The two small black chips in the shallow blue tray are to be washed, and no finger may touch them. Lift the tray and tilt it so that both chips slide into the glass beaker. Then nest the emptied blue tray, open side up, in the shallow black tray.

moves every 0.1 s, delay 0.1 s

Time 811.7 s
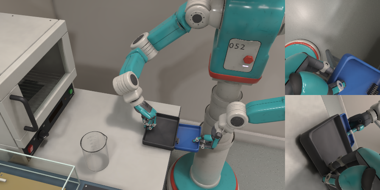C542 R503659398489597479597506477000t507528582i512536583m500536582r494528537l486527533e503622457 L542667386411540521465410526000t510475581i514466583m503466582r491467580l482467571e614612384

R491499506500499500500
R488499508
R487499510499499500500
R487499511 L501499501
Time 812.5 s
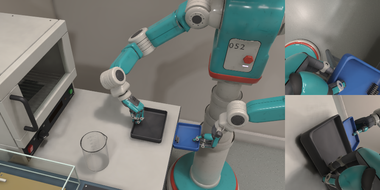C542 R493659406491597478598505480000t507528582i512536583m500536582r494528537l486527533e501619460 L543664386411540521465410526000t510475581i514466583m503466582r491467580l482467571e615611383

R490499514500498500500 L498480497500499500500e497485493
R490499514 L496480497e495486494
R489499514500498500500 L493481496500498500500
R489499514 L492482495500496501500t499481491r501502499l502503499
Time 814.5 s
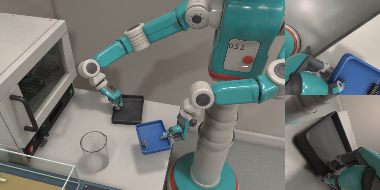C542 R476660420497597477599500486000t507528582i515535582m504536582r494528537l486527533e497614459 L514644371409536478461408509000t510475581i514466583m503466582r492467580l481467572e588604389

L498500499
Ri497488494
L502499501
hold
Rt503524488i498490496m499489494
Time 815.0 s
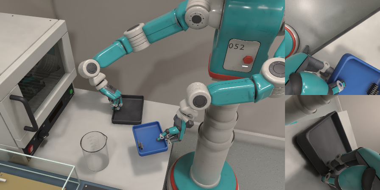C542 R476660420497597477599500486000t508528582i515535582m504536582r494528537l486527533e497614459 L513644370409536478461408509000t510475581i514466583m503466582r492467580l481467572e587604390

Rt501509497i500497499m500496498
Rt500499500i501501500m500501500
Rt500497500i501503500m500503500
Rt500495500i500505500m500505500
Rt501486499i500515500m500513500r500500501l500499502
Rt502488499i500517500m500509500r500499504
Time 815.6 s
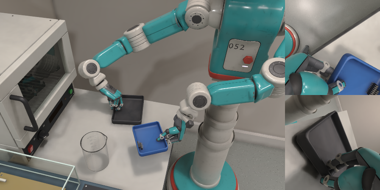C542 R476661420497597477599500486005t508524583i515537582m505540582r494528537l486527533e497614459 L513644370409536478461408509000t510475581i514466583m503466582r492467580l481467572e587604390

Rt502492499i500517500r500499503l500499504 L502499501
Ri500513500l500499502
Rr500499503l500500503
R503498501i501504500l501500502
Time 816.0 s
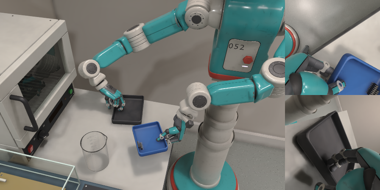C542 R476661420497597477599500486028t510514582i515555582m505548582r494527540l485526537e497614459 L513644370409536478461408509000t510475581i514466583m503466582r492467580l481467572e587604390

R502495501l501500502
R502489501i501495501r500500501
R503480501i500492501
R505473501i500492501 Lt498482491l503504498
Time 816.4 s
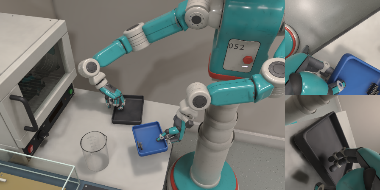C542 R476658420497597477599500486028t510514582i516555582m505548582r494526543l486526539e497613461 L513644370409536478461408509000t510475581i514466583m503466582r492467580l481467572e587604390

R508467499
R512464497
R514468496i500499500
R515475496
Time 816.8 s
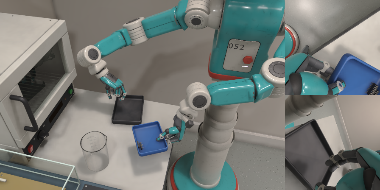C542 R479644418497597477599500486025t510514582i516548583m505548582r494526543l486526539e496609465 L513644370409536478461408509000t510475581i514466583m503466582r492467580l481468572e587604390

R510485497
hold
R502499501
hold
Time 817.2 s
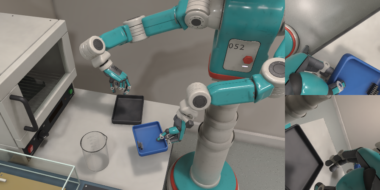C542 R482639417497597477599500486025t510514582i516548583m505548582r494526543l486526539e496609465 L513644370409536478461408509000t510475581i514466583m503466582r492467580l481468572e587604390

hold
R502499501500501500500
R503500502502503500500
R503500502504505499500
R504500502506508498500
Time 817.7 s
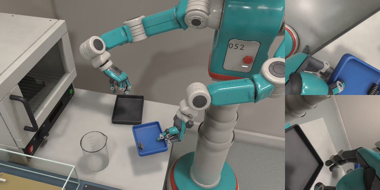C542 R482640417496598479599500483025t510514582i516548583m505548582r494526543l486526539e496609465 L513644370409536478461408509000t510475581i514466583m503466582r492467580l481468572e587604390

R505501502508511498500
R506502502511515498500
R506502502512518497500
R507502502513520496500e501503498
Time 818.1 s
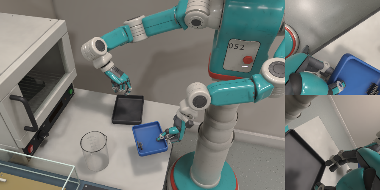C542 R483641418497600493594500465025t510514582i516548583m505548582r494526543l486526539e497610466 L513644370409536478461408509000t510475581i514466583m503466582r492467580l481468572e587604390

R508502502515523496500e502505498
R509501501517526495500e502505498
R510501500517529495500e502504499 Lt499482492
R511501499518531495500e502504500
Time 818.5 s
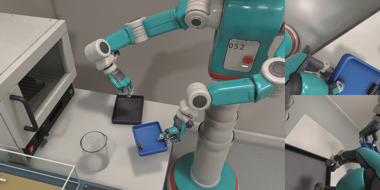C542 R486642419506599516576506436025t510514582i516548583m505548582r494526543l486526539e498612466 L513644370409536478461408509000t510475581i514466583m503466582r492467580l481468572e587604390

R512501499518534494500e503505500
R512501497518536493500e503506499
R512501495518538493500e503506499
R512500494518540493500e503506499
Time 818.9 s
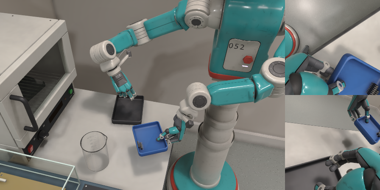C542 R491642418527590533538522410025t510514582i516548583m505548582r494526543l486526539e500614466 L513644370409536478461408509000t510475581i514466583m503466582r492468580l481468572e587604390

R512500493517542492500e504506500
R511500491516543492500e504506500
R510499490515544491500
R509498489514544491500
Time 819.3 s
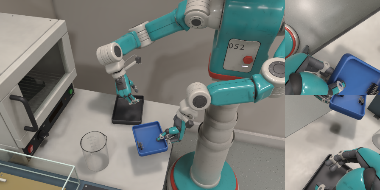C542 R496642414556578528485543411025t510514582i516548583m505548582r494526543l486526539e502617467 L513644370409536478461408509000t510475581i514466583m503466582r492468580l481468572e587604390

R508498488512545490500
R506498488511545489500
R505498489509545489500
R504498489508544489500e505505500
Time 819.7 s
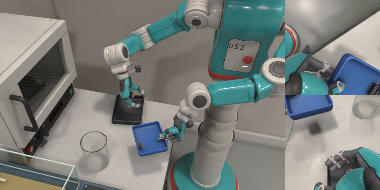C542 R499642408576565497445562445025t510514582i516548583m505548582r494526543l486526539e504620467 L513644370409536478461408509000t510475581i514466583m503466582r492468580l481468572e587604390

R503497489507542488500e504504500
R501496490505541487500e503504499
R500496491504539487500e504505499
R500496493503537488500e504505499
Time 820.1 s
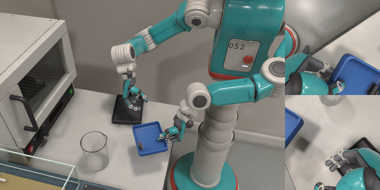C542 R500640402572553456437576489025t510514582i516548583m505548582r494526543l486526539e506622468 L513644370409536478461408509000t510475581i514466583m503466582r492468580l481468572e587604390

R500496494502535488500e504504499
R499496495501532488500e503504499
R499496496500529489500e503503499
R499496497500526490500e503503499
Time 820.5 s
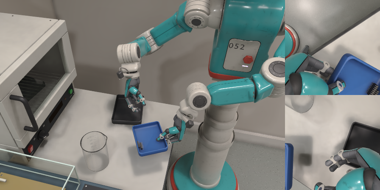C542 R498639398551544426453586519025t510514582i516548583m505548582r494526543l486526539e508624468 L513644370409536478461408509000t510475581i514466583m503466582r492468580l481468572e587604390

R500496498499523491500e502503499
R500496498499520492500e501502499
R500497499499517493500e501502498
R500497500499513494500
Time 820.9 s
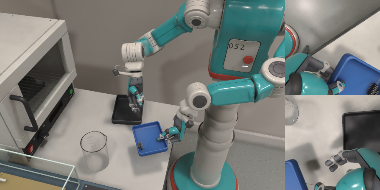C542 R497637397530538413473591530025t510514582i516548583m505548582r494526543l486526539e509625468 L513644370409536478461408509000t510475581i514466583m503466582r492468580l481468572e587604390

R500498501499509495500
R501498501500505497500
R502499500500502499500
hold
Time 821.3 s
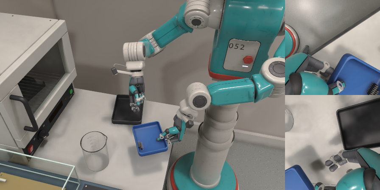C542 R497637396522536409482593532025t510514582i516548583m505548582r494526543l486526539e510626468 L513644370409536478461408509000t510475581i514466583m503466582r492468580l481468572e587604390

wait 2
Rt500499500i500501500m500501500
Rt500494501i500508501m500505501r500499505l500500501
Rt500486501i499515501m499512501r499503521l501498511
Rt500482500i498517500m498518501r498523535l499509528
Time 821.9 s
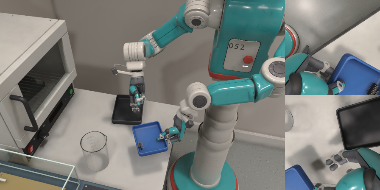C542 R497637396522536409482593532037t510508583i516556584m504553583r494525550l487525542e510626468 L513644370409536478461408509000t510475581i514466583m503466582r492468580l481468572e587604390

Rt500484499i498514498m498517499r497540531l495531530
Rr499540516l494544516
Rr500522502l495535502 Lt500481492
Rr501510499l500515497
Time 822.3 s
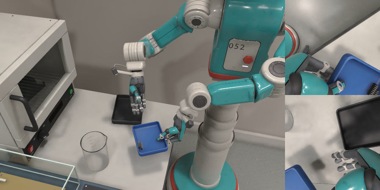C542 R497637396522536409482593532064t510493581i514569582m502569583r491566581l481564570e510626468 L513644370409536478461408509000t510475581i514466583m503466582r492468580l482468572e587604390

Rt500502500i500498500m500497500r500501499l501498501
R502502497t500515501i500488501m500487500r500489500l501490503
R504505491500501501500i500486501r500489500l500490503
R505508484i500488500m500488500r500489500
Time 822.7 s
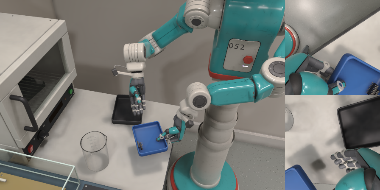C542 R497638394521536409482593532047t510503582i514559583m502560583r492559581l482558572e510626466 L513644370409536478461408509000t511475581i514466583m503466582r492468580l482468572e587604390

R506510480t500506500i500497500m500499500r500496500l500498500
R507509479t500501500m500499500r500499500l500499500
R507508480t500509499i500497500m500498500r500499500
R506506482t500500499i500500499m500499500e497500484
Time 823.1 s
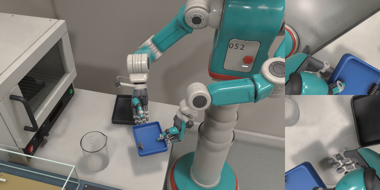C542 R499642385521536409481593532037t510509582i514555583m502556583r492555581l482556572e509628459 L513644370409536478461408509000t511475581i514466583m503466582r492468580l482468572e587604390

R505504485t500499500i500498500m500498500
R504503488
R504502490
R503501493
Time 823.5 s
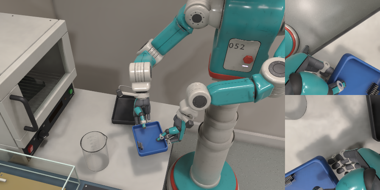C542 R501644379521536409481593532036t510508582i514554583m503554583r492554581l482555572e509628454 L513644370409536478461408509000t511475581i514466583m503466582r492468580l482468572e587604390

hold
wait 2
Rt500505500i500495500m500495500r500495500l500495500
hold
Ri500495500m500495500r500495500l500495500
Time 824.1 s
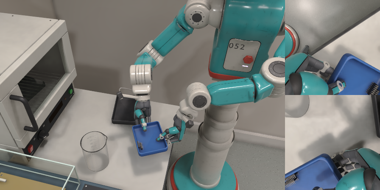C542 R501644378521536409482593532032t510510582i514551583m503552583r492552581l482553572e509628453 L513644370409536478461408509000t511475581i514466583m503466582r492468580l482468572e587604390

Rt500505500i500494500m500495500r500494500l500495500
Ri500494500m500495500r500494500l500495500
Rt500505500i500493500m500495500r500494499l500495500
Rt500505500i500493500m500495500r500494499l500495500
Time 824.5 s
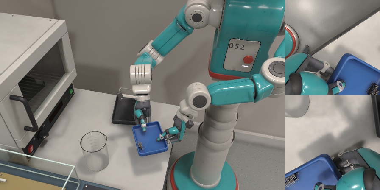C542 R501644378521536409482593532020t510515582i514544583m503546583r492545581l481547572e509628453 L513644370409536478461408509000t511475581i514466583m503466582r492468580l482468572e587604390

Rt500505500i500493500m500495500r500494500l500495500
Rt500505500i500493500m500495500l500495500
Rt500505500i500493499m500495500r500495500l501495500
Rt500506500m500495500r500494500l501495500
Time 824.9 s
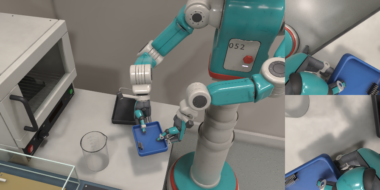C542 R501644378521536409482593532007t510521582i514537584m503540583r492539581l481541572e509628453 L513644370409536478461408509000t511475581i514466583m503466582r492468580l482468571e587604390

Rt500502500i500498499m500495500l500495500
Rt500501499m500495500r500496500l500495500
Rt501511497i499494498m500499499r500495500l500494500
Rt502520491i499488495m500498497 Lt499481491m499501500
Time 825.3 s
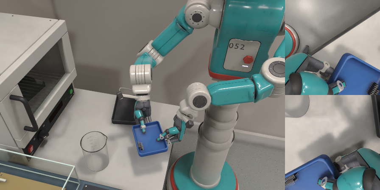C542 R501644378521536409482593532003t510522583i514535583m502534583r492533581l481535572e509628453 L513644370409536478461408509000t511475581i514466583m503466582r492468580l482469571e587604390

Rt503528485i498484492m501496496
Ri499483492r501494497l502498499
Rt503526486r502493496l502498499
Rr502494497 Li498518490m500499500
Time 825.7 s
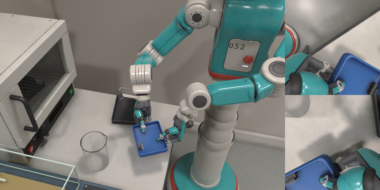C542 R501644378521536409482593532000t510524582i514534583m503533581r491531581l482532572e509628453 L513644370409536478461408509000t511475581i514465583m502466582r492468580l482469571e587604390

Rm499497499r502496498l500499500
Ri498484492r502495498 Lt498482492i498519490m501505497
Lt498488495i499513494m501503498l501501499
Rr502494497l502498499 Lt499497499i500503499m500501500l501500500
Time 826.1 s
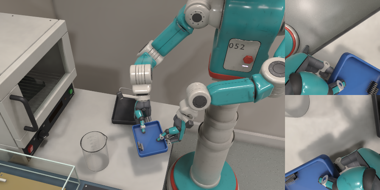C542 R501644378521535409482593532000t511524582i514534583m502533581r492531581l481532573e509628453 L513644370409536478461408509000t511475581i514465583m503466582r492468580l482469571e587604390

Lt500502500i500499500m499498501r500498500l500499500
Lt500503500i501497500m499495501r500496500l500497500
Lt499506500i500492499m499491500r500491500l499493500
Rm501498499r500495497l500499500 Lt499508501i500490499m500491500l499488501
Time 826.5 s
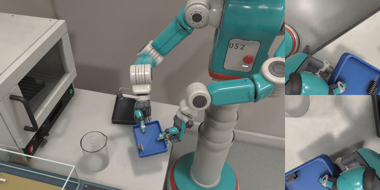C542 R501644378521536409482593532000t511524582i514534583m502533581r492530581l482531572e509628453 L513644370409536478461408509005t511478581i514462583m502463583r492466580l482467571e587604390

Lt499506501i500493499r500491500
Lt499501500i500498500m501497500l500493501
Ll501496500
hold
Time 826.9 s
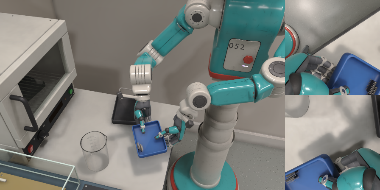C542 R501644378521536409482593532000t511524582i514534583m503533581r490530581l482531572e509628453 L513644370409536478461408509019t510483582i514455583m502456583r492456580l481456572e587604390

hold
Rt501526486 Lt500509500i500492500m500491500r500491501l500490500
Lt500512500i500489500m500489500r500488501l500489500
Lr500490500
Lt500505500l501496500
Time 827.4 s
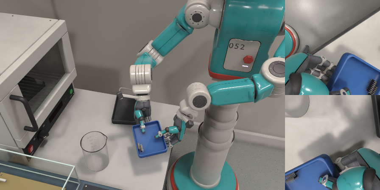C542 R501644378521536409482593532000t511524582i514534583m503533581r490530581l482531572e509628453 L513644370409536478461408509034t510491582i514447583m502447583r492446581l481445572e587604390

hold
Ll500499500
Rt500526486r503494497 L503498501
L504495501
L509492502
